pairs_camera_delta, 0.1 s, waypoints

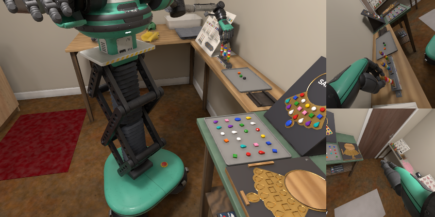R -222 -162 394, 4 83 55, 70 37 -61, 30, tips 55 104 74, 27 143 97, 5 153 102, -18 145 97, -40 123 85. L 389 -428 1379, 5 84 54, -38 -48 79, 4, tips 15 -37 124, 22 -60 125, 4 -52 124, -13 -51 122, -28 -53 109. Base. Camera 1334, -4 -84 -55

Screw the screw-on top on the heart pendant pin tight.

R: position x=-1 y=+0 z=+0 rotation rx=-0.2 ry=+0.0 rz=+0.1 grip=-1 index index_x=+0 index_y=+0 index_z=+0 middle middle_x=+0 middle_y=+0 middle_z=-1 ring ring_x=+0 ring_y=+0 ring_z=+0 little little_x=+0 little_y=+1 little_z=-1 | L: position x=-1 y=+0 z=+1 rotation rx=+0.4 ry=-1.2 rz=-0.7 grip=+5 thumb thumb_x=-1 thumb_y=+3 thumb_z=+0 index index_x=+0 index_y=-2 index_z=+0 middle middle_x=+0 middle_y=-3 middle_z=+0 ring ring_x=+0 ring_y=-3 ring_z=+0 little little_x=+0 little_y=-3 little_z=+0 | base forward=+0 left=+0 turn_left=+0.0
